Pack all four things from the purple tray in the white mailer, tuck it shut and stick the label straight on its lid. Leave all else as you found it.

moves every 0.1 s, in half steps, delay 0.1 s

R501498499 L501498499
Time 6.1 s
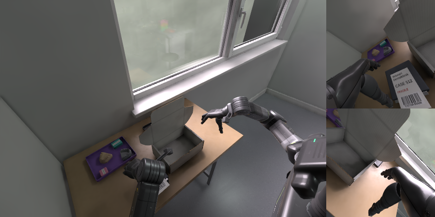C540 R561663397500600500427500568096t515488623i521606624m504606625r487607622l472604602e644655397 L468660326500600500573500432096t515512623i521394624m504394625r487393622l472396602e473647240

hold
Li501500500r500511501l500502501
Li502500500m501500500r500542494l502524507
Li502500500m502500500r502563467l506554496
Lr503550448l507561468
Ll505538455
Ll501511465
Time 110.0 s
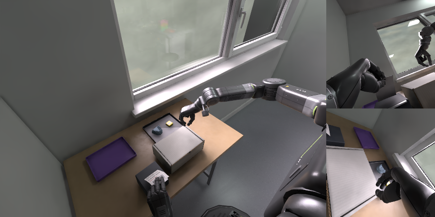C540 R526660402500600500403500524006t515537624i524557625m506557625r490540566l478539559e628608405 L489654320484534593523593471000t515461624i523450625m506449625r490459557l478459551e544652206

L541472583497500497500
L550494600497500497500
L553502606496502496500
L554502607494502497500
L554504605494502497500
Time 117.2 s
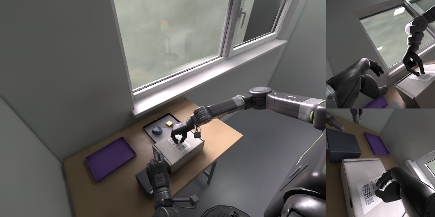C540 R513671380499600500402499522006t515536625i523557626m506557625r490540566l479539559e613615398 L487651338487557581516582445037t515479624i524427625m507427625r490460566l479461559e514643210

R524480476t501500499 L467484485490504507500
R531484466t501500500 L484490493
R531504463 L499496499499500501500
R523522474
R511524489i500499500
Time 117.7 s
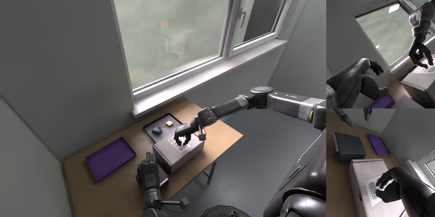C540 R518669373500600500402500521006t515536624i523558626m506557626r490540566l479539559e616616399 L480649335486561578511579440045t515483624i524423625m507423625r490460566l479461559e506634207

R506516497
hold
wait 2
Ri501500500m500501500
R506494500
R508468503
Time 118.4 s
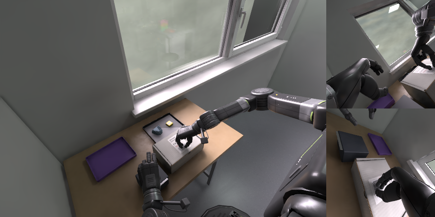C540 R519671372499600500402499522005t515537624i524557625m506557625r490540566l479539559e616617399 L481649335486561578511579440045t515483624i524423625m507423625r490460566l479461559e506634207

R518442516t500498500i500503500m500502500
R534430534i500502500e535454527
R558438552t500495500i500504500m500504500
R575452569
R585462579t500495500i500505500m500504500
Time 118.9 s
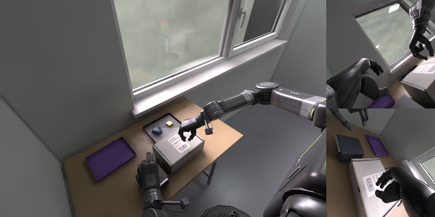C540 R527659379500600500402500521012t515533624i524560625m506561625r490540566l479539559e627609404 L481649335486561578511579440045t515483624i524423625m507423625r490460566l479461559e506634207

R589466583t500496500m500504500
R588466582t500496500i500504500m500504500
R586468580t500496500i500504500m500504500e596464503
R578470572t500496500i500504500m500504500
R561476558t500497500i500503500m500503500
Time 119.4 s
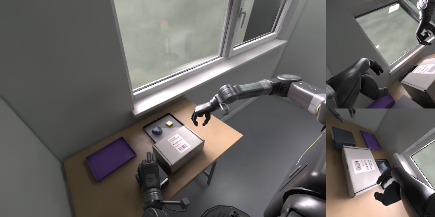C540 R545652396500600500402500521023t515528624i524566625m506566625r490540566l479539559e647603406 L481649335486561578511579440045t515483624i524423625m507423625r490460566l479461559e506634207

R541484538t500498500
R520492520
hold
hold
hold
